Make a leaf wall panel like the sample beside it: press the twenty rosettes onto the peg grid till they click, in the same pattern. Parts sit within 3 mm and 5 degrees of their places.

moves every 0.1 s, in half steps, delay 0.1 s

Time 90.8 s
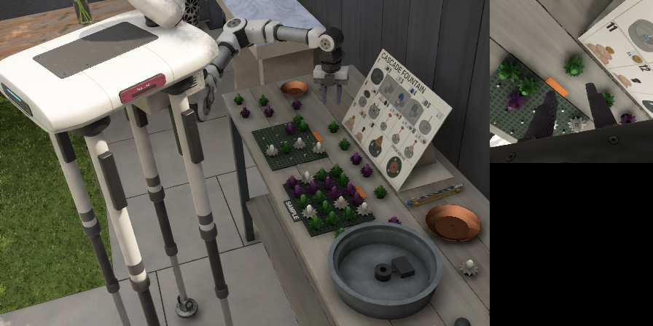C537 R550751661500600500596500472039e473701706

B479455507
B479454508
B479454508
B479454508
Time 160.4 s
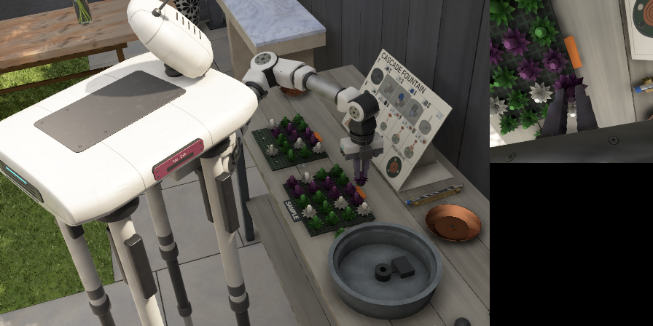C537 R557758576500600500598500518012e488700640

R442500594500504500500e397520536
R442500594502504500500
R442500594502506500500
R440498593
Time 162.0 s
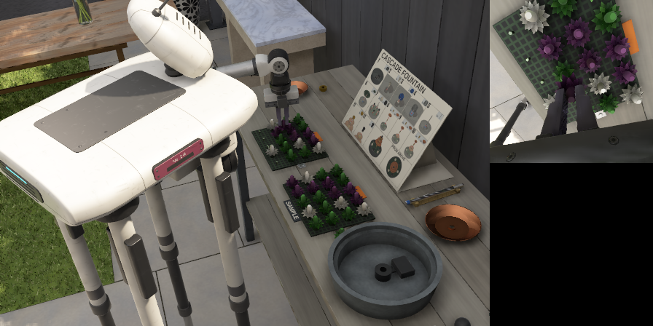C537 R503758653500600500600500504012e413714637

R425504576500504500500e450482468
R428510568502504500500e458498472
R444526550502504500500e471514482
R470542528500504500500
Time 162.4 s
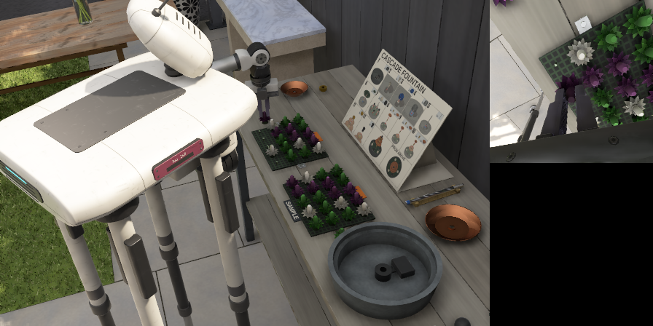C537 R487760668500600500600500501012e404714631

R489544509
R498534502
R500518500
hold
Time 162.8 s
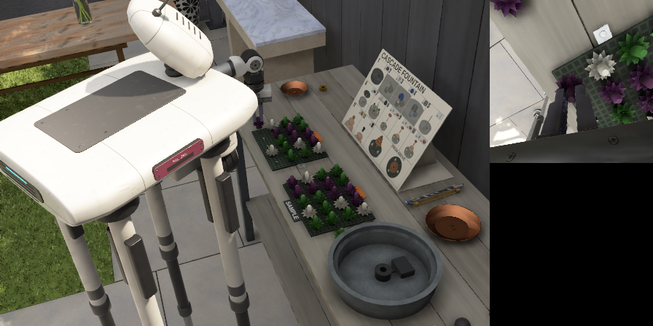C537 R485767670500600500600500500012e403717631

hold
hold
R500506500
R500514502
R500522502
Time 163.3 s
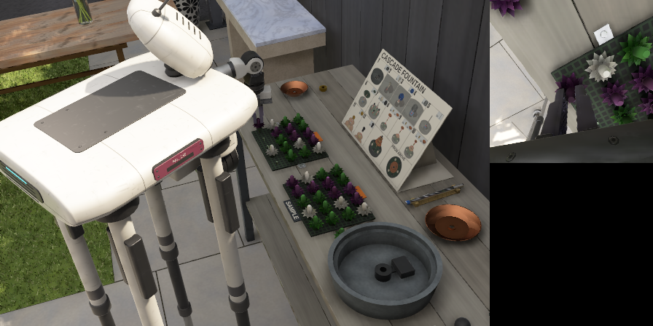C537 R485769670500600500600500500012e403718631

R500524500
R500526500
R500524500
R500518500
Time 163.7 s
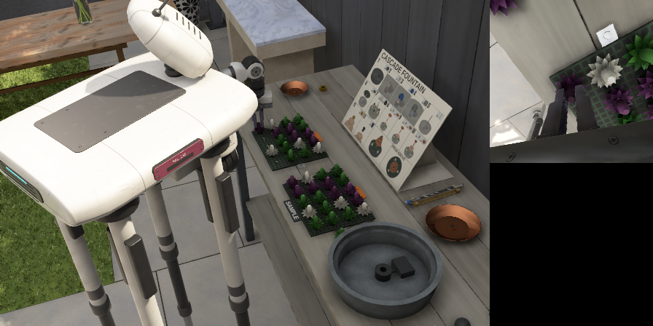C537 R485773670500600500600500500012e403720631

R500518500
hold
hold
R500510500500500500518
R500502500
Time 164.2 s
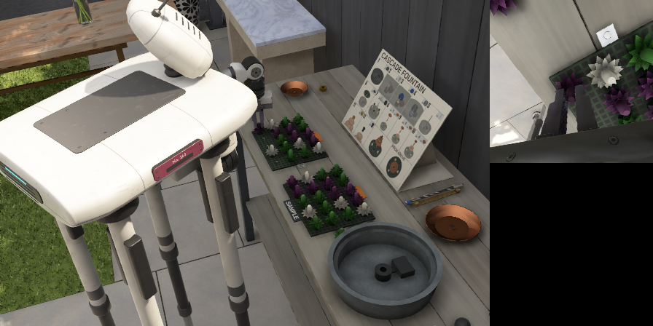C537 R485773670500600501600500500012e403720631

R500500500
hold
R500498502
R500496502
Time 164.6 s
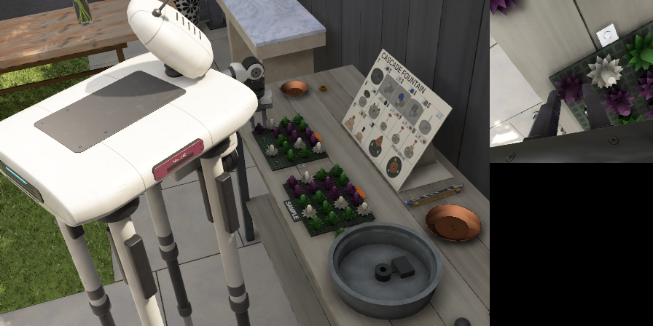C537 R485773670500600501600500500030e403720631

R500488500
R500480502
R495470512500504500500
R488466527500508500500
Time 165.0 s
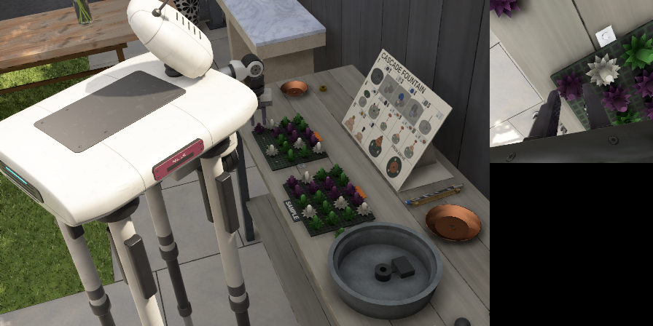C537 R484769671500600501600500499030e403718631

R477472554500510500500
R469486578500512500500
R464496589500514500500
R462502591500516502500
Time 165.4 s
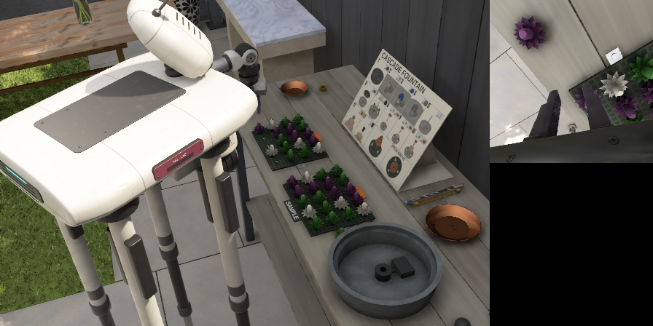C537 R479765686500600500600500490030e405716632

R463510585500516502500
R470520574502514500500
R480532551502510500500
R490540525502508500500
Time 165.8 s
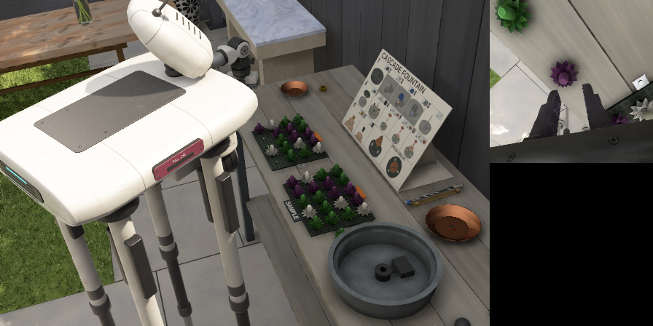C537 R472769701500600500598500480030e409718635

R495534510
R498522502
R500510500
hold
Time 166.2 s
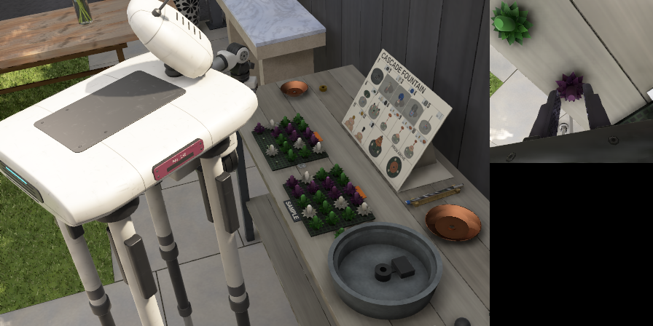C537 R472774702500600500598500479030e409720636

hold
hold
R500500500500500500470
hold
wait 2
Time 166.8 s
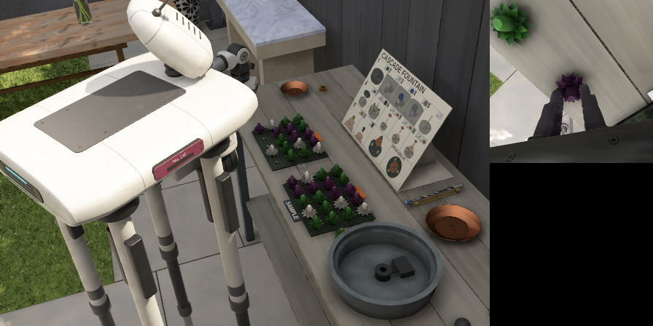C537 R472774702500600500598500479013e409720636

hold
hold
R500494500
R500486500
R500466498500498500500
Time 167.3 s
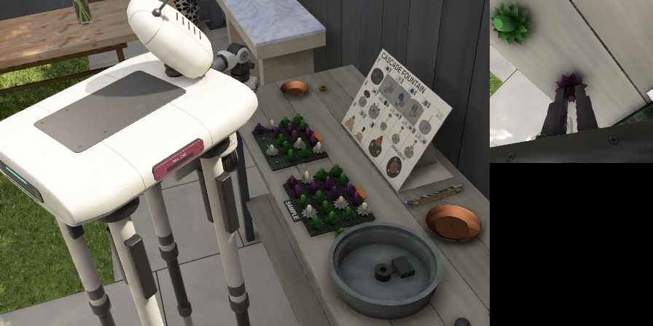C537 R472772702500600500598500479012e409720636

R500446496500494500500
R508434477500490500500
R521438446500490500500
R531454416498490500500
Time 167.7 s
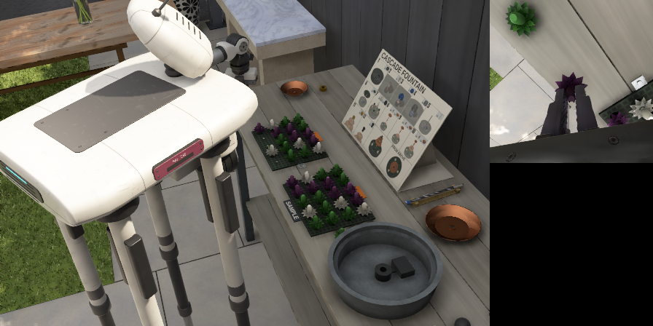C537 R474760697500600501599500484012e408713634

R538478401498490500500
R541494395498490500500e477498484
R541502391498490500500e483504489
R539508395498490500500
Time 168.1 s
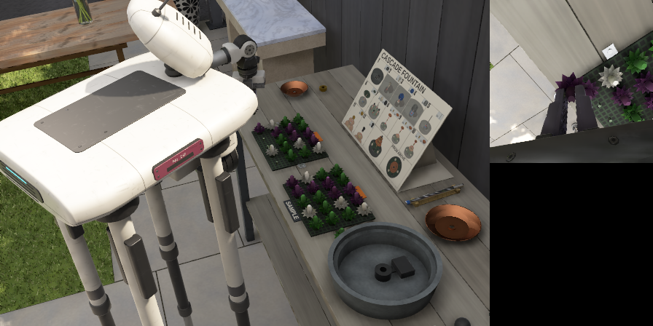C537 R482758675500600501600500492012e403712631

R538514401498490500500
R531526422498490500500
R518542451498492500500
R508546479498494500500
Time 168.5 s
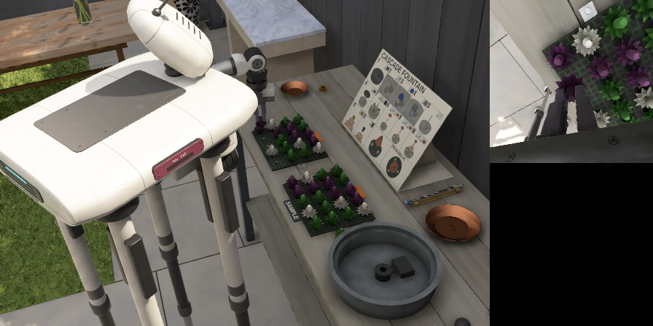C537 R488763659499600501600501499012e402713630

R503536492
R502520498
hold
hold
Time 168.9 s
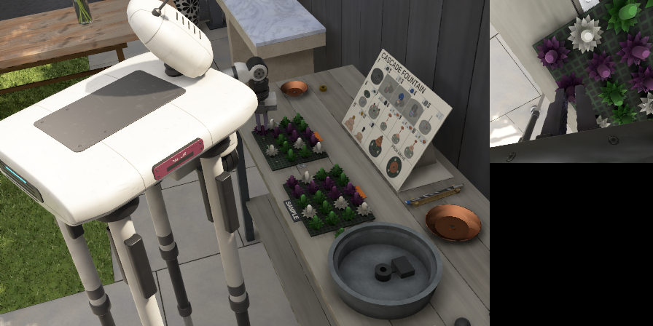C537 R488768658499600500600501500012e402716630

hold
R500506502
R500512502
R500518502
R500522500
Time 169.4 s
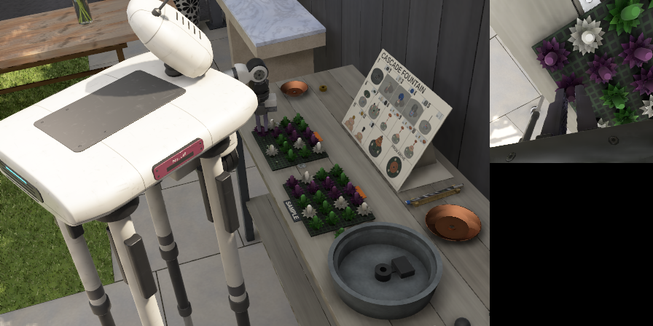C537 R488770659499600500600501500012e402717630

R500526500
R500526500
R500520500
hold
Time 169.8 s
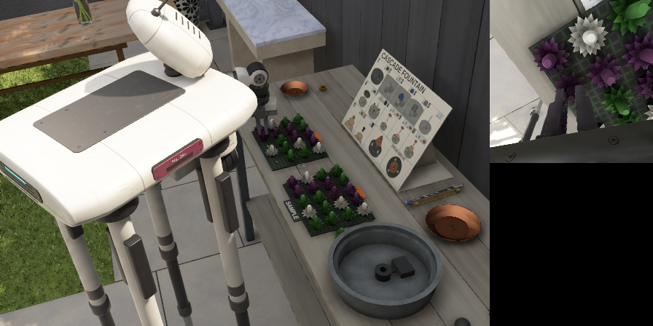C537 R488773658500600501600500500012e402718630

hold
hold
R500510502500500500518
R500502502
R500500502
